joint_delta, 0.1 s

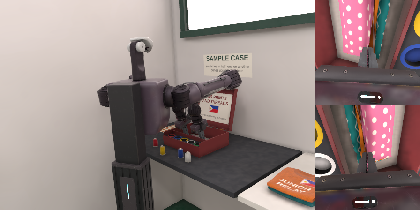R joints 108 49 -127 125 -68 -20 102, 420 -233 63, 26 -14 -95, 83 -46 30, 2. L joints 98 -1 -114 85 -57 -5 58, 492 -102 61, 26 -15 -95, -83 47 -30, 2. Torso joints 708. Base. Camera -1166 -643 653, 89 40 -21, 39 -92 -8

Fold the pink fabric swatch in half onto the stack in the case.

R482516510484515536469503 L490485499468478544488498 B500500500
